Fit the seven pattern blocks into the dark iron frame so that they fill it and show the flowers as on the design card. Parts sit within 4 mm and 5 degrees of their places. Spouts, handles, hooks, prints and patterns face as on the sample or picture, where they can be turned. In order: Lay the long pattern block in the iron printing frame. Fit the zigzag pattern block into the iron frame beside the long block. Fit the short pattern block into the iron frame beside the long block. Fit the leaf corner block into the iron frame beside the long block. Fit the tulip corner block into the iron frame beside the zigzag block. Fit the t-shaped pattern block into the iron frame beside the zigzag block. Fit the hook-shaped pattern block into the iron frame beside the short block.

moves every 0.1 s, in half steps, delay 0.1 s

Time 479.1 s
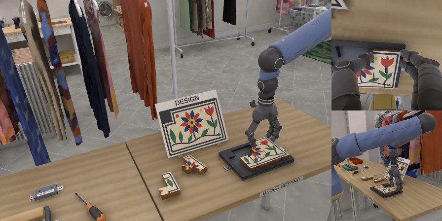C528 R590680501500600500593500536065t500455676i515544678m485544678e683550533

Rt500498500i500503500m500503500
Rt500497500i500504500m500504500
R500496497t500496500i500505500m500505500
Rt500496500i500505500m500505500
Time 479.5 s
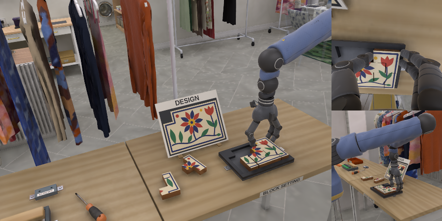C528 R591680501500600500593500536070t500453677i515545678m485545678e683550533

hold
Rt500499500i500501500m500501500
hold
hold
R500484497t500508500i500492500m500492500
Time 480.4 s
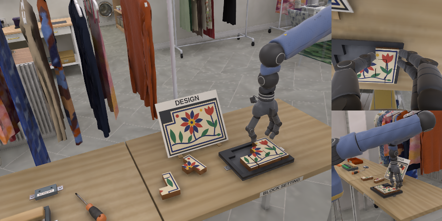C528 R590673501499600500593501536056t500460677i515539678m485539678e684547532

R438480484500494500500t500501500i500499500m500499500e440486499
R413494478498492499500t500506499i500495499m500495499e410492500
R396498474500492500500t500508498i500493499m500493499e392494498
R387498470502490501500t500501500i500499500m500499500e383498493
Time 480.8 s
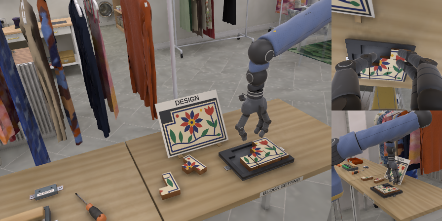C528 R575670497500600499591500540051t500463676i515537678m485537678e672542531

R385498469502490501500t500504500i500497500m500497500e382500488
R385496469500490500500t500498501i500500501m500500501e387500484
R386496471502490501500e390500479
R386498471500490503500e393504474
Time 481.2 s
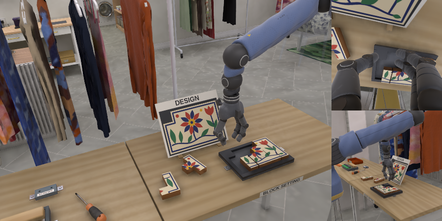C528 R551669492501600500588500547045t500466676i515534678m485534678e646541528

R384498470500490503500
R384498470500490503500
R389500471502490501500
R402508473502492501500
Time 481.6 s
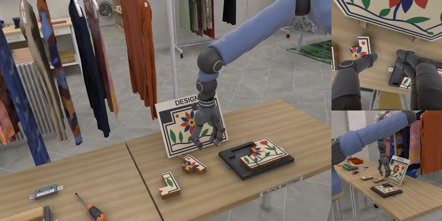C528 R527670486500600500585500553046t500465676i515534678m485534678e623541522

R418512477502492501500e424516469
R444514485500494503500e450510477
R468510490e472510488
R486504495e490512498
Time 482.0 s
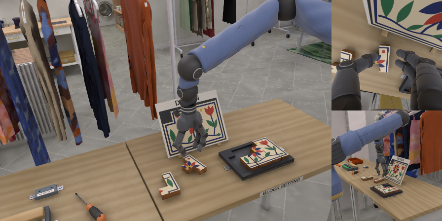C528 R511673482500600500582500557046t500465676i515534678m485534678e606543515

hold
R500498497
hold
R500500497
R500512497
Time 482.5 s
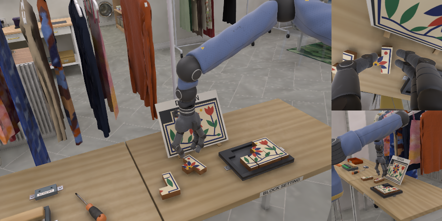C528 R510673482500600500582500557046t500465676i515534678m485534678e605544514

R500526497
R500534497
R500532497
R500524497
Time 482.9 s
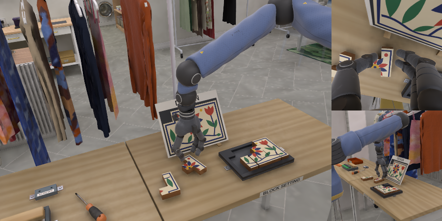C528 R510678482500600500582500557046t500465676i515534678m485534678e604547515

R501514498
R501506498
hold
hold
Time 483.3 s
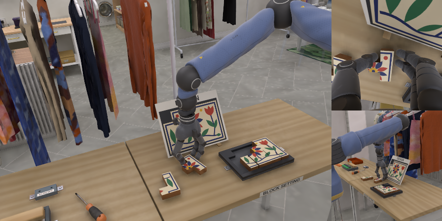C528 R510682482500600500582500557046t500465676i515534678m485534678e603550515

hold
Rt500504500i500495500m500495500
hold
R500496497i500495500m500495500
Rt500504500i500495500m500495500
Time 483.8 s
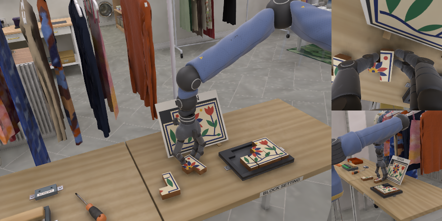C528 R510682482499600500582500557039t500468676i515530678m485530678e603550515

Rt500504500i500495500m500495500
Ri500495500m500495500
Rt500500501i500495500m500495500
Rt500501500i500499500m500498500
Rt500506498i500497498m500496498
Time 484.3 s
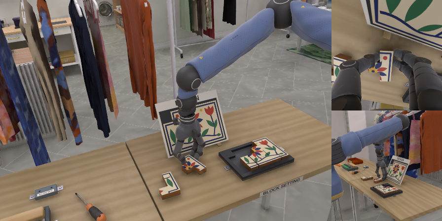C528 R510682482499600500582500557032t500470677i515525678m485526678e603550515

Rt500511497i500494498m500494498
Rt500512497i500493498
Rt500511497m500493498
Ri500492498m500492498
hold
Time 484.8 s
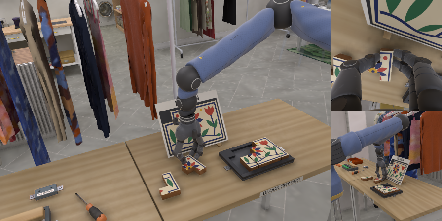C528 R510682482500600500582500557030t500472676i515525678m485525678e603550515

hold
R500484497
R500466497500498500500
R502444497
R508432499500494500500
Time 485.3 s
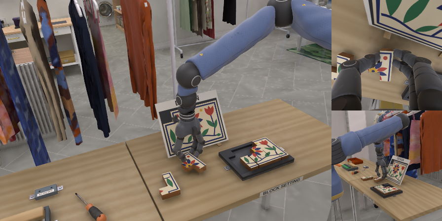C528 R510678482499600500581501558030t500472676i515525678m485525678e604548515

R523444502501484498500
R541464504501468498500
R566486510500450500500e550472516
R588492513498434499500e572470523
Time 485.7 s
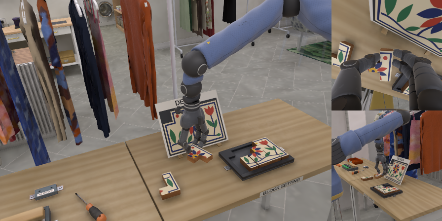C528 R516668483499600501571500571030t500472676i515525678m485525678e609540515

R606498516498424499500e582472526
R611498516500416500500
R613498516501414498500
R612500515500416497500
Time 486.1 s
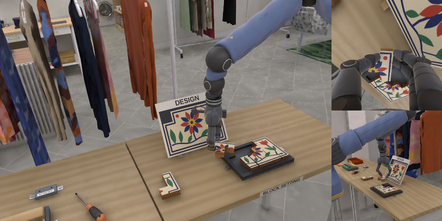C528 R538669487498600500521500598030t500472676i515525678m485525678e627533521

R597506514500428497500
R580514512500440497500e564496513
R553516508501458498500
R532512503501474498500
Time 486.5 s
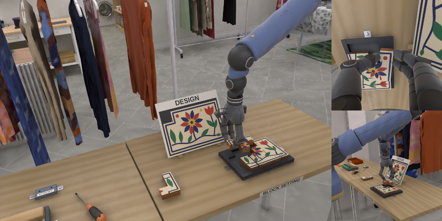C528 R558671490499600500472499596030t500472676i515525678m485525678e644530524

R516504499500488497500
hold
hold
hold
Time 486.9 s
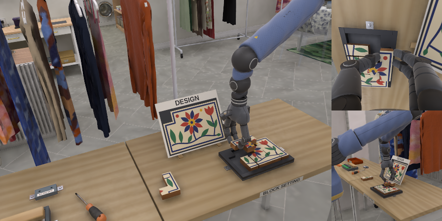C528 R561672490500600500464500593030t500472676i515525678m485525678e647531525

R501506496501500498500
R502516497
R505518496
R508514496
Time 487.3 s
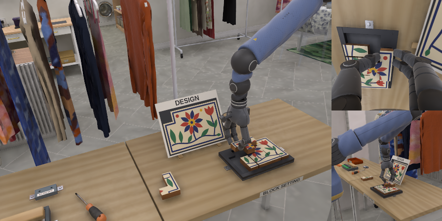C528 R561675490501600500464500593030t500472676i515525678m485525678e646532525

R506512495
R503512495
R500512497
R500510500
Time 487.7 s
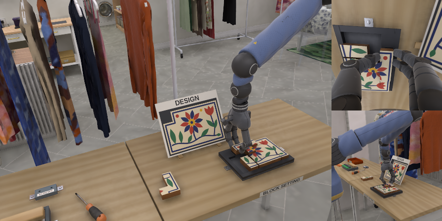C528 R562678490500600500464500593030t500472676i515525678m485525678e646534526

R499508502
R500504500
hold
R500498500
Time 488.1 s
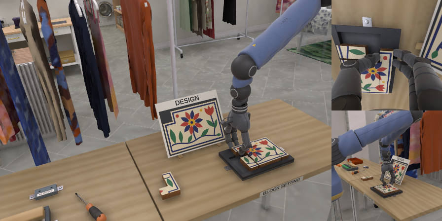C528 R562680490500600500464500593030t500472676i515525678m485525678e645536526

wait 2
Rt500505499i500496499m500496499
Rt500501500i500501500m500501500
Rt500499500i500502500m500502500
Rt500498500i500503500m500503500
